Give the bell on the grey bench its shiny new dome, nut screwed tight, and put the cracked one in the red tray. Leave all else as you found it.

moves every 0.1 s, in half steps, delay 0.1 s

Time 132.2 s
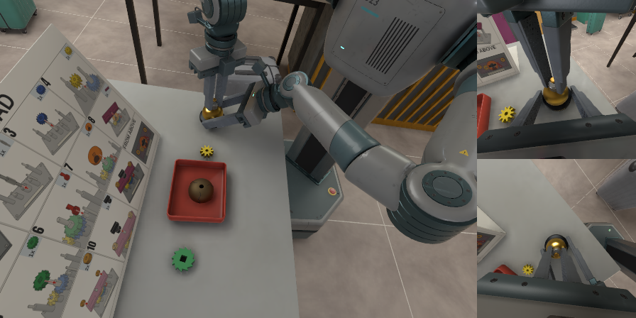C555 R503621380499600501580500560022e465531451 L501632380427565523529499596073e590573291

hold
R504500498498544501500
R504500498498592501500e501494497
R504500498498630501500
R504500498498642501500e503490496
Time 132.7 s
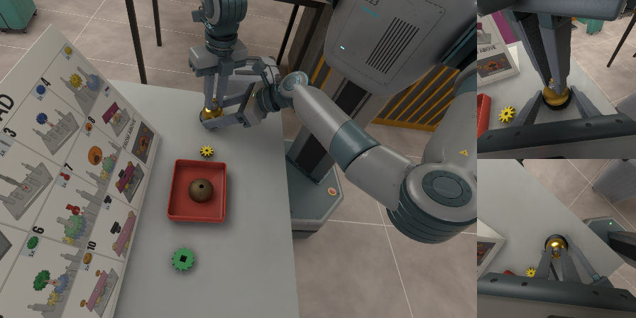C555 R503621380499600501590500543022e466531451 L501632380427565522529500596073e590573291

R504500498498644501500
R504500498498646501500e503492496
R503500496498646501500
R503500496498646501500e502492495
R503498496500646500500
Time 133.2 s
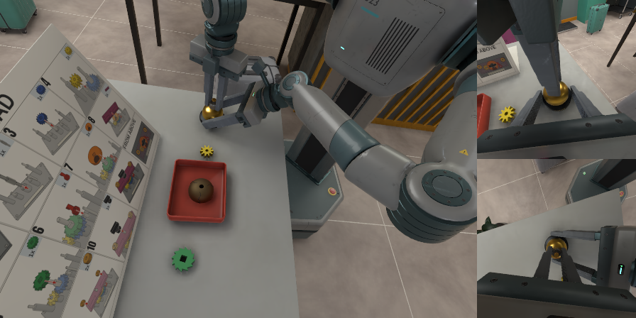C555 R503622380500600500583500445022e466529451 L501632380427565522529500596073e589573292

R503498496501646502500e502488492
R502498499501646502500
R502500499499646503500e503488494
R502500499499646503500
R502498499500640500500e503488494
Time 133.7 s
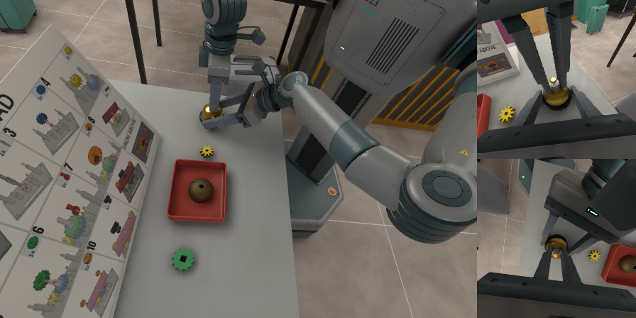C555 R503622380500600500495500400022e467527451 L501632380427565522529500596073e589573292

R502498499500602500500
hold
hold
hold
hold
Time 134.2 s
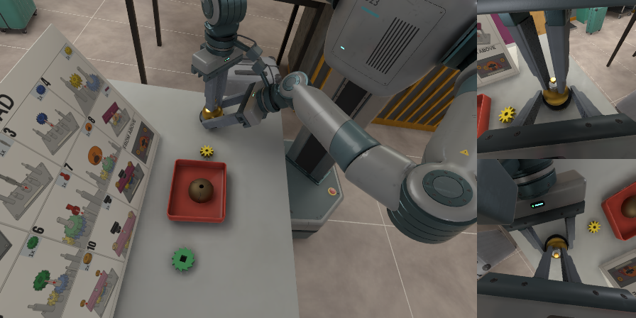C555 R503622380500600500436500423022e467525450 L501632380427565523530500595073e589573291

hold
R503498501500488500511
R503498501500470500500
R503498501500440500500
R503498501500412500500
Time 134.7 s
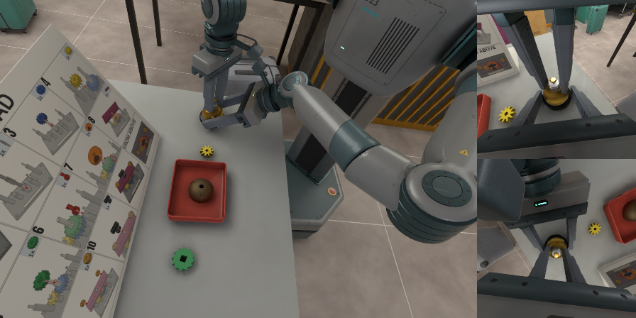C555 R503622380500600500447500415033e467526451 L501632380427565522529500596073e589573292

R503500501500392500500e498508496
R503500501500392500500
R504498498500420500500
hold
hold
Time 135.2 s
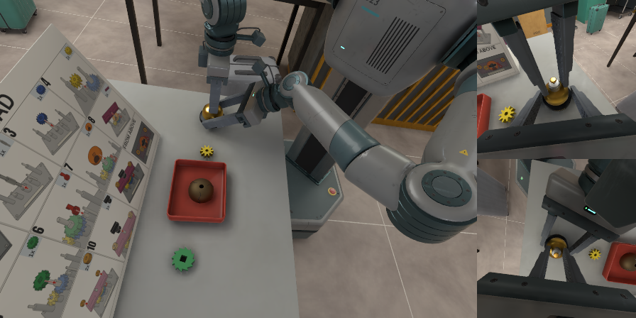C555 R503622380500600500505500400033e466527451 L501632380427565522529500596073e589573292

R503498501500496500467
hold
hold
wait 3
R502498499498508501500
R502498499498544501500
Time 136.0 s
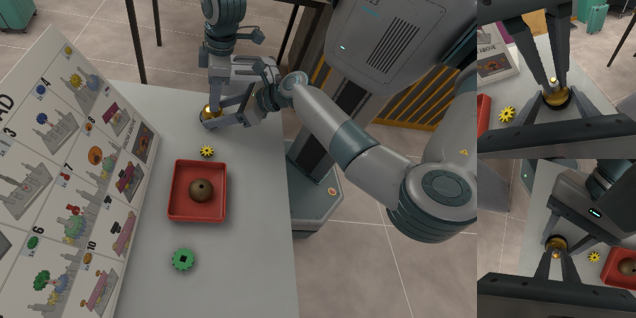C555 R503622380500600500509500400022e466527451 L501632380427565522529500596073e589573292

R502498499499588503500e502494495
R504498498500622500500
R504498498500630500500e504488491
R504498498500596500500
R502498499500554500500
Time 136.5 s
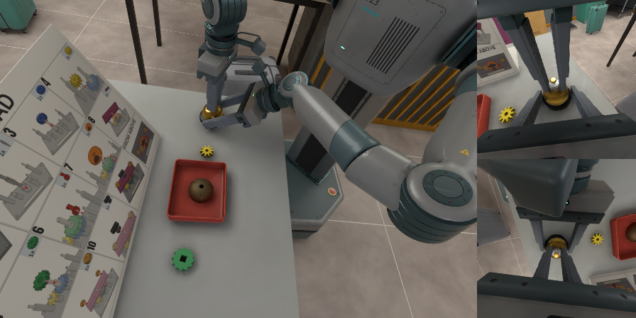C555 R503622380500600500454500411023e467526451 L501632380427565523530500596073e589573292

hold
hold
hold
hold
R503498501501500502523 L501498502501500502525
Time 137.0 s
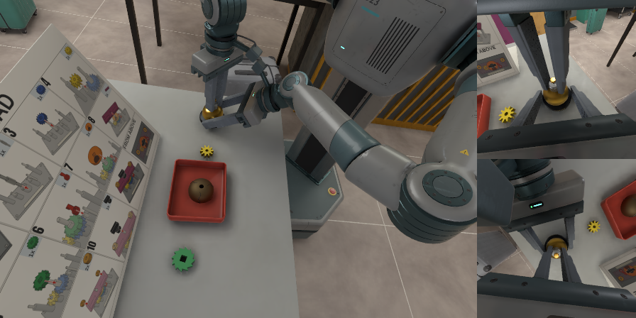C555 R504622379500600500435500424022e467525450 L501632380427565523530500596073e589573292

hold
R503498501
hold
R503494501 L506496499
R503486501 L510492497
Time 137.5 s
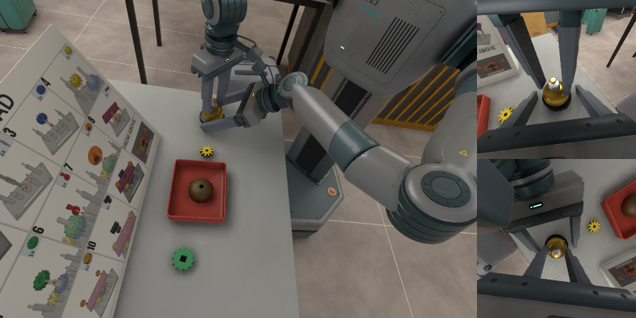C555 R503622380500600501435500424045e467525450 L501632381427564523530500596098e590574292

R503472501 L516482496
R503454501 L526470493
R504434500 L535458490
R504414500 L544448485
R504404500e516452521 L551442484
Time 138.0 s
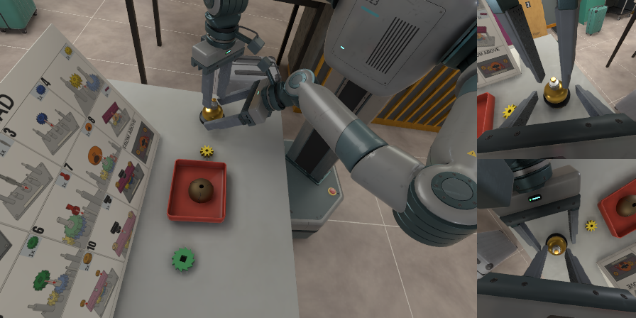C555 R503616380500600500435500424045e468522452 L504628380427564523530500596098e591571290

R504398498e518450520 L554438482
R504406500e517454518 L552442483
R503420501500500500500 L545446487
R503442501 L535458490
R502462499 L526470493
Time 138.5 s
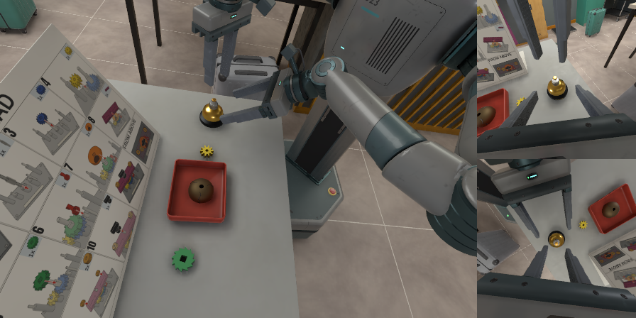C555 R504597380500600500435500424045e471513456 L514616376427564523530500596098e597562284

R502478499 L518480495
hold
hold
hold
hold
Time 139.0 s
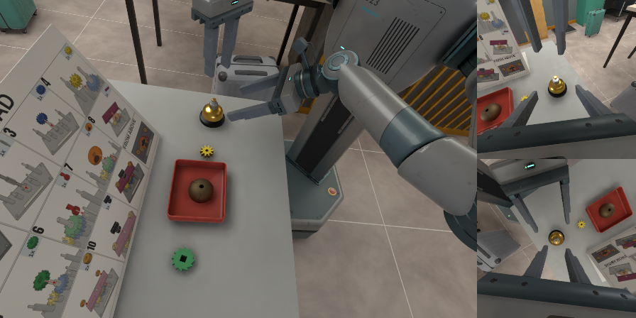C555 R503592379500600500435500424045e472511457 L518612375427564523530500596098e599558283

hold
hold
L504498503
hold
hold
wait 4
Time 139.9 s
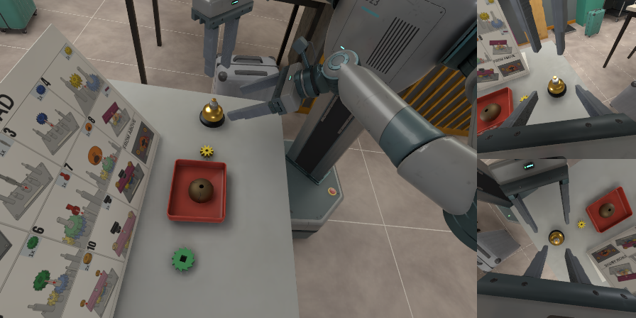C555 R503592379500600500435500424045e472511457 L518612375427564523530500596098e599558283

hold
hold
hold
hold
hold
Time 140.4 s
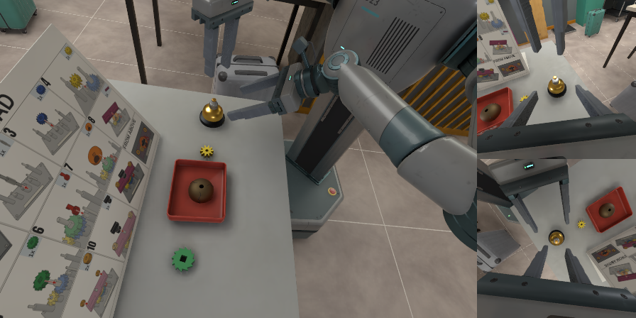C555 R503592379500600500435500424045e472511457 L518612375427564523530500596098e599558283

done
